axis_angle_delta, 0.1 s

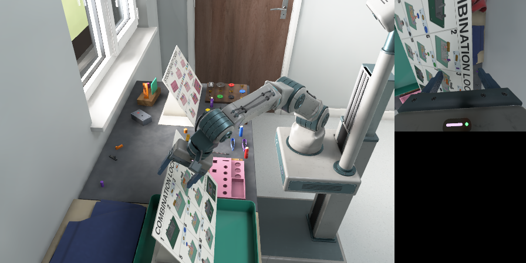R 572 507 323, 50 0 -86, 86 -1 50, 86. Base. Camera 453 1161 1005, 7 -79 -61, -100 -8 0

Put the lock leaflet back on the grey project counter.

position: 1.1 -0.1 -1.9
base: 0.0 0.0 0.0
